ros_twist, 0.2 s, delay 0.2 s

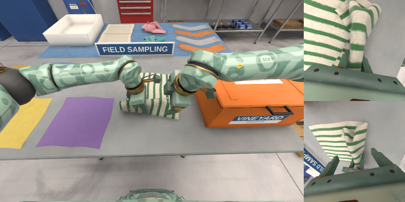R 451 -62 116, 35 24 -91, -93 0 -36, 98. L 474 27 29, -2 -25 -97, -100 -1 3, 30. Base. Head 0 52. Camera 160 0 471, 62 0 -78, 0 -100 0

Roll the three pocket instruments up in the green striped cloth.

right_twist: {linear: {x: -0.010, y: 0.007, z: -0.006}, angular: {x: 0.00, y: -0.13, z: 0.00}}
right_gripper: {position: 0.098}
left_twist: {linear: {x: -0.002, y: 0.001, z: 0.011}, angular: {x: 0.00, y: 0.38, z: 0.00}}
left_gripper: {position: 0.025}
cmd_vel: {linear: {x: 0.000, y: 0.000}, angular: {z: 0.00}}
head: {pan: 0.00, tilt: 0.00}
